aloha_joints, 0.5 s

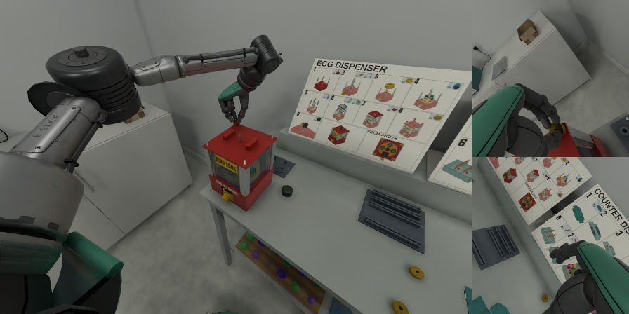R joints 130 94 -102 104 96 -74 -4, 459 -440 1087, -1 1 -100, 96 26 -1, 96, tips 15 -12 123, 24 106 124, 6 106 126, -10 41 66, -22 39 60. L joints 112 33 -103 75 70 -106 111, 602 267 1034, -3 1 -100, -24 -97 0, 9, tips 16 -36 123, 24 -59 124, 6 -60 125, -10 -43 56, -22 -42 51. Torso joints 247. Base. Head 25 34. Camera 134 37 1308, 68 35 -65, 42 -91 -5
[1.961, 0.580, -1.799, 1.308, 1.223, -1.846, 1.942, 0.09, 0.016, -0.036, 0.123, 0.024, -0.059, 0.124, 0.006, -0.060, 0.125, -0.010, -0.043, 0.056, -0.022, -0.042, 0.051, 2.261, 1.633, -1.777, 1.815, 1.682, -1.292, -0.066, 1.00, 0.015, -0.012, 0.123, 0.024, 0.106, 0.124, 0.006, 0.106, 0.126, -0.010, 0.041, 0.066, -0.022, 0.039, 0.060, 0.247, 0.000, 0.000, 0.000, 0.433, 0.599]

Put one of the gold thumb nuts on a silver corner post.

[1.951, 0.581, -1.800, 1.310, 1.221, -1.838, 1.947, 0.00, 0.018, -0.058, 0.114, 0.021, -0.046, 0.121, 0.005, -0.047, 0.118, -0.010, -0.043, 0.055, -0.021, -0.041, 0.051, 2.260, 1.630, -1.777, 1.812, 1.682, -1.292, -0.066, 1.00, 0.015, -0.012, 0.123, 0.024, 0.106, 0.124, 0.006, 0.106, 0.126, -0.010, 0.041, 0.065, -0.021, 0.039, 0.060, 0.246, 0.000, 0.000, 0.000, 0.431, 0.599]
